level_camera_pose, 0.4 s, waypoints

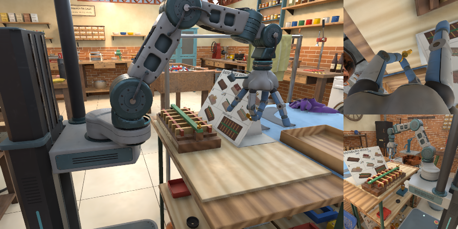R 295 236 697, 1 100 -1, 74 0 67, 0, tips 0 -9 157, 109 0 151, 0 9 157, -99 0 155. Base. Camera 1187, 0 31 95, 100 1 0
R574559424501600499574500567000t500500500i500500500m500500500r500500500 B500500500

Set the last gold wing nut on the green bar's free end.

R554553439500600498537502593000t500507496i500500499m500487492
